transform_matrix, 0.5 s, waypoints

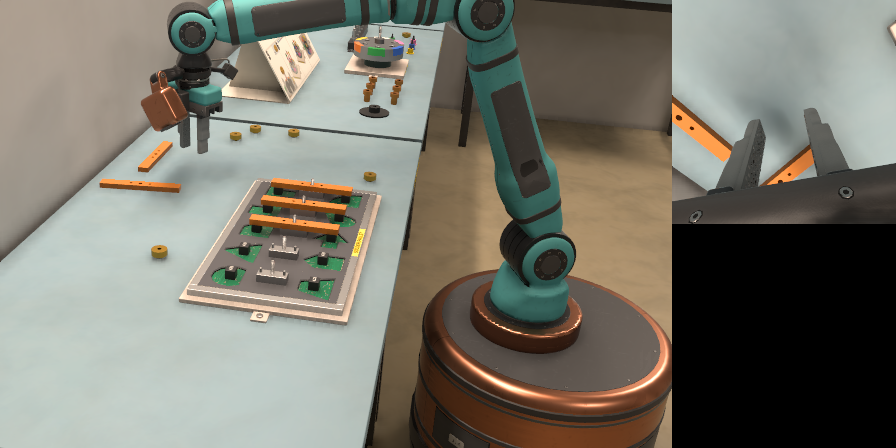R 805 217 67, 0 0 -100, -85 53 0, 36. Camera 462 1683 647, 4 -90 -44, -100 -7 6
matrix: -0.527 -0.850 -0.004 0.805 -0.850 0.527 0.002 0.217 0.000 0.004 -1.000 0.067; gripper: 0.036

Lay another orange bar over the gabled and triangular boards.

matrix: -0.108 -0.994 -0.001 0.896 -0.994 0.108 -0.001 0.147 0.001 0.001 -1.000 0.044
